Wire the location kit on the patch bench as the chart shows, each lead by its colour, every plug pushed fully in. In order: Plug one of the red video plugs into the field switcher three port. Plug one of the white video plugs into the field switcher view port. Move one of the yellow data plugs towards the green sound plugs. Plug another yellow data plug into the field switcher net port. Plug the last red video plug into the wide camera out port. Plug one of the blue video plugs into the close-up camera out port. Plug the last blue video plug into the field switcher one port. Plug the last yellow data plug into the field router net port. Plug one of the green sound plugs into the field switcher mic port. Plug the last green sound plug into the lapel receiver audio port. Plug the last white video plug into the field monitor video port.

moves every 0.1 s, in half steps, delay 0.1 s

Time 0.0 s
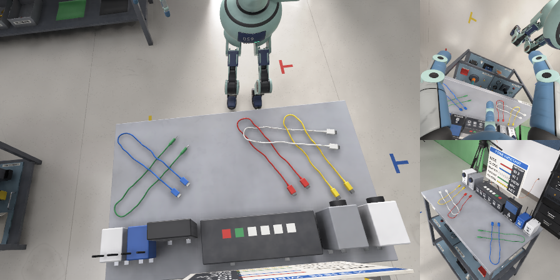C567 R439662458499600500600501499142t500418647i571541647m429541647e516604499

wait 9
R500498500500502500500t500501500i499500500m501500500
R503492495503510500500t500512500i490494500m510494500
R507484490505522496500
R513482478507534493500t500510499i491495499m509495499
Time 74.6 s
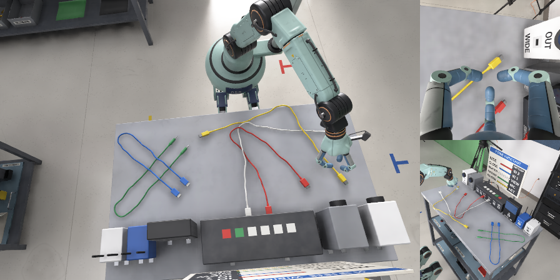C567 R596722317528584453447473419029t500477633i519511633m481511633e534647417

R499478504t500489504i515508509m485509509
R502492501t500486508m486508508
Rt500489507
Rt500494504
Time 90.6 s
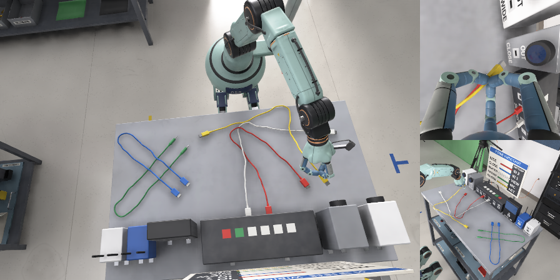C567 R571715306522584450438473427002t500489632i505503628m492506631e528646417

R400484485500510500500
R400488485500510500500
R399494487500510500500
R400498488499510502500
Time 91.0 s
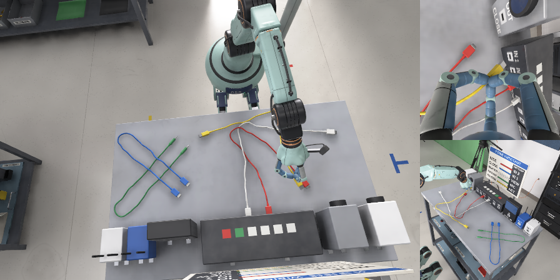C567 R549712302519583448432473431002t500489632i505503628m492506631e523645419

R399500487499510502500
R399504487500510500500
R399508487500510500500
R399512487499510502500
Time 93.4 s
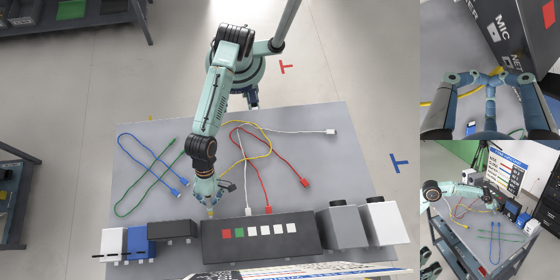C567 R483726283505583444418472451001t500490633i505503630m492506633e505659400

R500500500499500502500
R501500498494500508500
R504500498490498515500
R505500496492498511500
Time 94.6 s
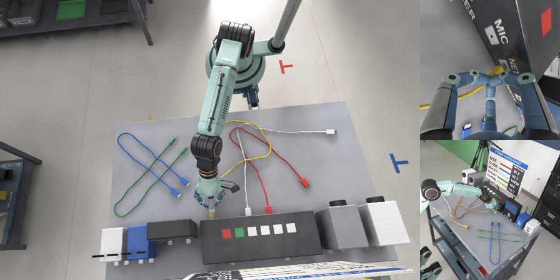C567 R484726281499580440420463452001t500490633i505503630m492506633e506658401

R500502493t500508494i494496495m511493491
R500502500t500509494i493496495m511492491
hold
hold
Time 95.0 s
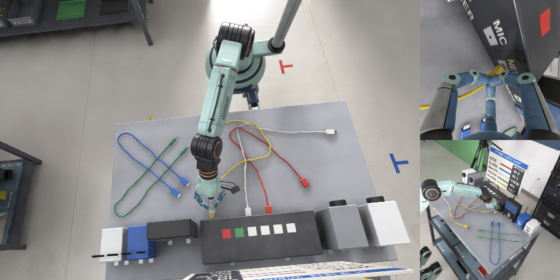C567 R484726281499580440420463452001t500491633i505503630m492506633e506659401

hold
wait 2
R500500497497500500500t500507496i495497497m509493493
R499500494
R500500490496500499500t500507495i495497496
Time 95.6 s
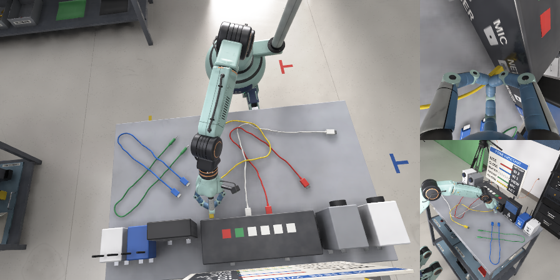C567 R483726281499579439420463452001t500491633i505503630m492506633e506659401

R499502487496500499500t500508494i493496495m511492491
R499500487496500499500t500509493i492495494m512492490
R500500486496500499500t500510493m513492490
R502500484
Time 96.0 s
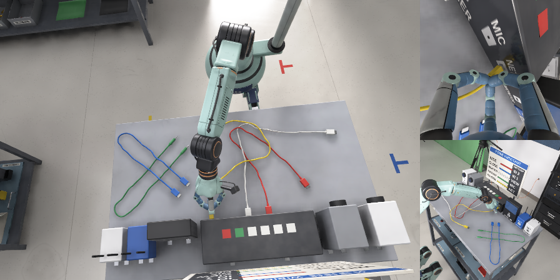C567 R483726280500578437420462453001t500490633i504502630m491505633e506659400

R501502481
R501502481
R503500482
hold
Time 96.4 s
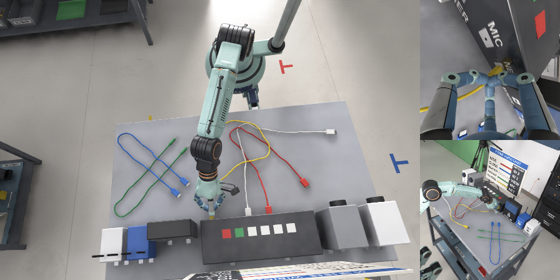C567 R483726278500578437420462453001t500489633i504502629m491505633e506660399

hold
R501500491
R500500497
R500500497
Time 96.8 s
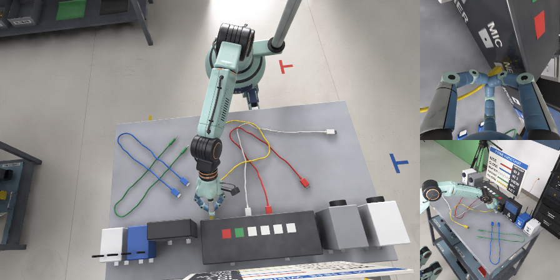C567 R484726278500577437420462453001t500490633i504502630m491505633e506659400

R500500497
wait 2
R500500500t500509494i494497495m512494491
R499500504t500504497i500500499m506497495
R498500506t500495499i508505502m496502498
R499498509i508505502m496502499
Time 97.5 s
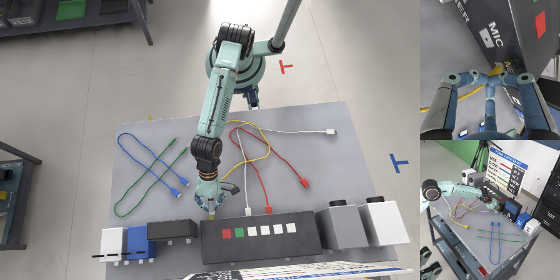C567 R484726279500577436420462453001t500490633i505503630m492506633e506659401

R499492512t500490500i510506502m491504500
R501486513t500494500m494503501
R509476521500494500500i505502501m495502501
R527470531501490498500t500498500i503502500m497501500
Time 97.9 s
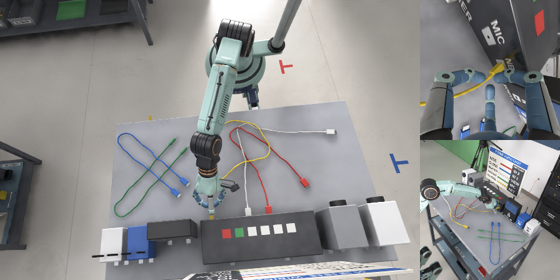C567 R484724282500577436420462453020t500481632i515509632m484509632e507656404

R554468538500486497500i502501500
R580474540500482497500t500498500i502501500m498501500
R595482539502482497500m499501500
R600488535502484497500t500498500i502501500m499501500
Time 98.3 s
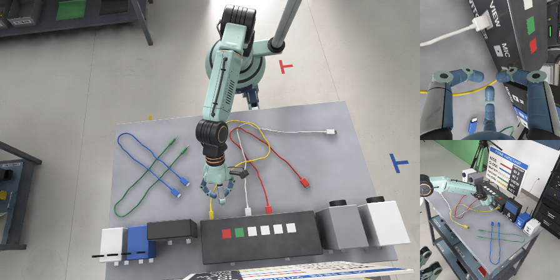C567 R497718290508577437426462445025t500479632i518510632m482510633e512648413

R602494533501482496500
R602500533501482496500m499501500
R600504532502484497500
R600508532501484498500
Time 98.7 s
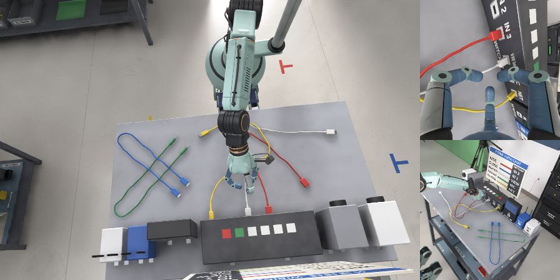C567 R520717298518577439432464436028t500478632i519511632m481511633e517644420

R602512533500482497500
R600516532501482496500
R598520531502484497500
R595524529502484497500
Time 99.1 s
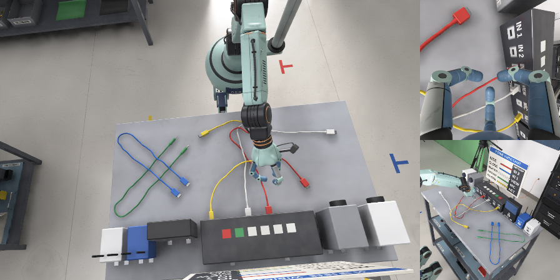C567 R542720305526577441440465428028t500478632i519511632m481511633e521642423

R586530524502484497500
R573534518502484497500
R553532508501486496500
R534528500500490497500
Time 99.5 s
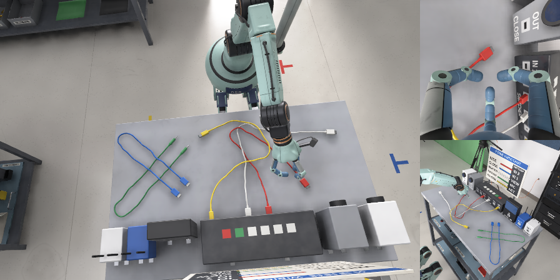C567 R560726310534577446448467421028t500478632i519511632m481511633e523644421

R516518499
R506506499
hold
hold
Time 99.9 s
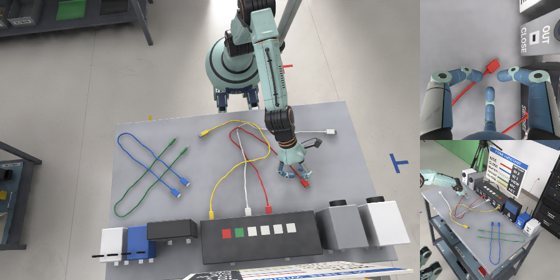C567 R563729309536577447450468419028t500478632i519511632m481511633e524645420

hold
R501500498t500501500i499499500m501499499
R505502496500502500500t500504498i495497497m505497497
R507506493500504500500t500501500i499499500m502499500
R507506493500504500500t500504499i495498498m505497498
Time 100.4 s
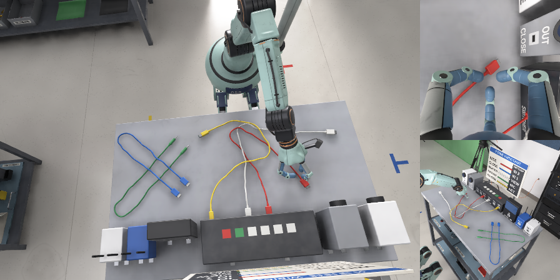C567 R564730309536577446449468420022t500480631i517509631m484510631e524645419

R507506493500504500500t500501502i499500502m501500502
R507506493t500502499i497499499m502499499
R506506495501502498500t500499500i501501501m499501501
R505506493t500500501i501500501m499500501
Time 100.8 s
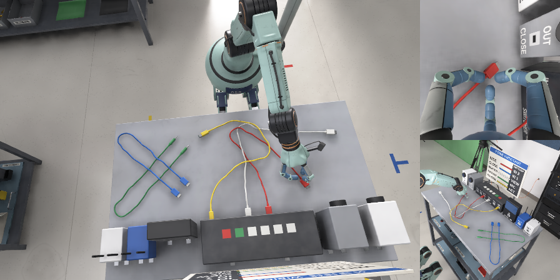C567 R565731307535577446448468421019t500482631i515509631m485509631e525646417

R505506493t500500501
R503508495
R502508497
R501506498
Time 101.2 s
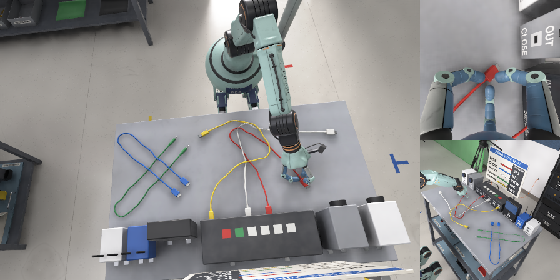C567 R566733306535577446447468421021t500482632i516509633m484509633e525647416

R500504500
R500506500
R500506500
R500506500
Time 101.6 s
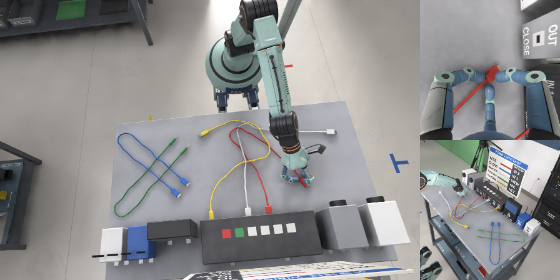C567 R566734306535577446447468421020t500482632i516509633m485509632e525647415

R500500500
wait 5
R500502500t500501500i498499499m501499499
R500504500t500503499i495498498m504497498
R500506500t500504498i495497497m505497497
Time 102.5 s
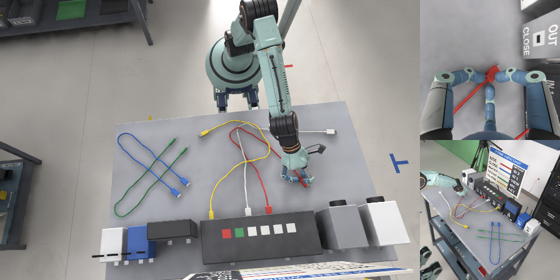C567 R566734306535577446447468421019t500483632i515509632m485509632e525647415

R501508498t500504498i495497497m505497497
Rt500504498i495497497m505497497
Rt500504499i495497498m505497498
R498506499499500502500t500504499i495497498m505497498
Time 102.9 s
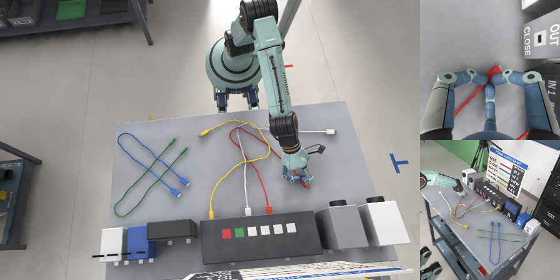C567 R566734306535577446447469421007t500487630i509505629m491506629e525647415

Rt500504498i496498497m505496497
hold
Rt500505498i495498497m505496498
Rt500502501i498500501m501498501
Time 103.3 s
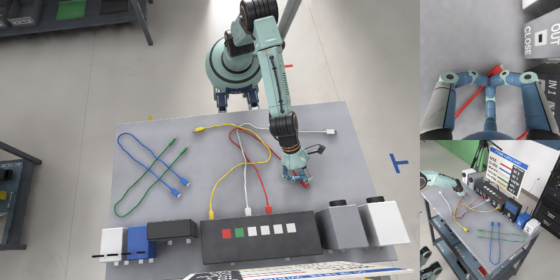C567 R566735306535577446447468421000t500490629i507503628m494504627e526647415

Rt500500502i500501502m499500502
R501504498t500501501i498500501m500499501
Rt500502500i497499499m502498500
Ri497499499m501498500
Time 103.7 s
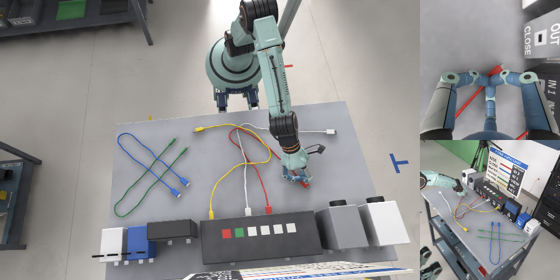C567 R566734306534577446447468421000t500491630i507503630m494504628e526647415

Rt500501500i499500500m500499501
hold
R501504498t500498501i501502501m497500502
R501502498t500493502i506505502m492503503
Rt500490503i509506503m489505504
R501500498t500491502i508505502m489505504
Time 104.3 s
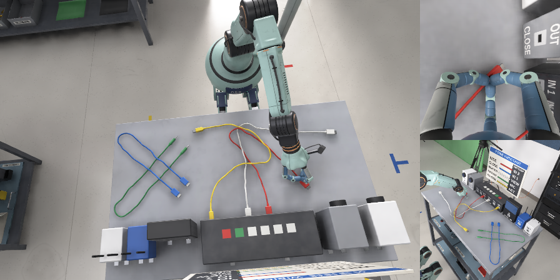C567 R566734306534577446447468421007t500487631i510506631m492506629e525647415

R500494500t500493502m490505504
R499490502t500494501m494503502
Rt500498500m497501501
Rt500501500m501499500
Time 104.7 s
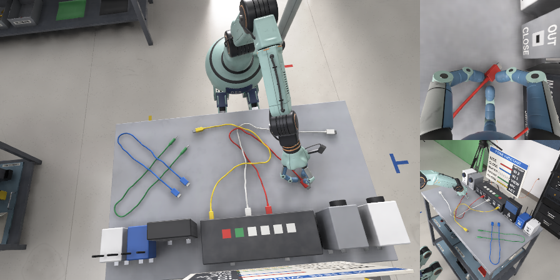C567 R566733306535577446447468421025t500479633i517510633m481511633e525647416

Rt500502500
hold
R500498500i499500499m501499499
R499494502502498501500t500503499i496498498m504498498
R498492503502494501500t500500499i499500500m501500500
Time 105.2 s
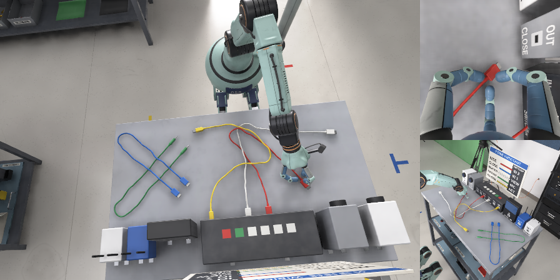C567 R566732306535577446448468421023t500480633i516510632m483510633e525647416

R498490503502494501500t500502499i497498499m503498499
R500496500502496501500t500500501i501501501m499500501
R502504497t500500501
R505508493i502501501
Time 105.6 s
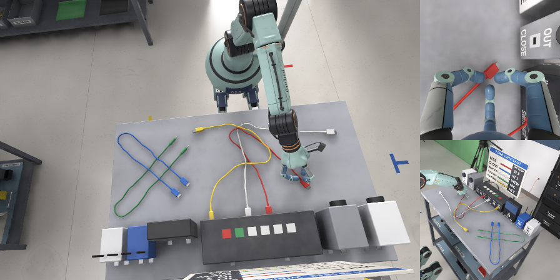C567 R566731307536578448451468419019t500482633i514509632m485508632e525647416

R505506493
R503506495
R502506497
R501506498
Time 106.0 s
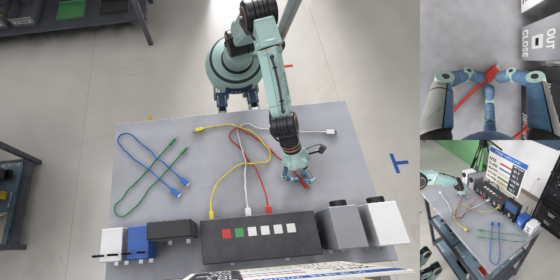C567 R566733305536578448451469419021t500482633i516509633m484509633e526648414

R500506500
R500506500
R500506500
R500506500
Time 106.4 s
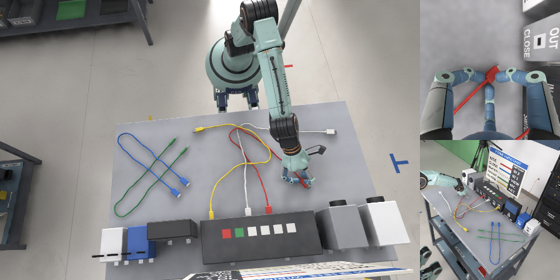C567 R566734305536578448451468419020t500482633i516509633m484509633e526648414

R500500500
hold
hold
hold
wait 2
